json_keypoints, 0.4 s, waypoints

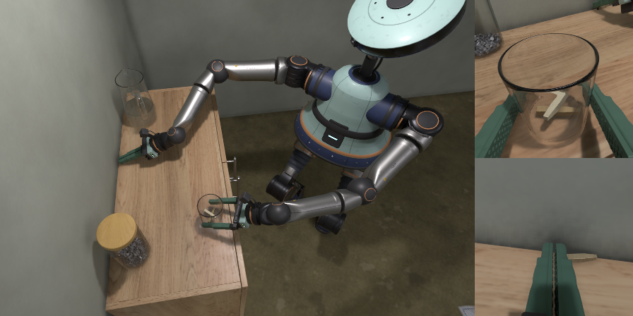R 654 -587 20, 69 -62 -39, -67 -74 0, 2. L 638 -188 35, 38 -85 -37, -91 -41 0, 74. Camera 938 129 917, -49 -34 -80, -59 81 1
{"right": {"points": [571.9, -513.5, 66.5, 661.5, -579.3, 20.0, 646.7, -595.7, 20.0]}, "left": {"points": [591.7, -86.6, 79.4, 595.0, -207.5, 35.0, 680.3, -169.0, 35.3]}}

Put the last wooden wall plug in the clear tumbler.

{"right": {"points": [569.7, -515.8, 66.6, 668.6, -578.8, 23.4, 615.5, -623.9, 23.8]}, "left": {"points": [591.7, -86.6, 79.5, 598.1, -206.1, 35.1, 677.3, -170.3, 35.3]}}
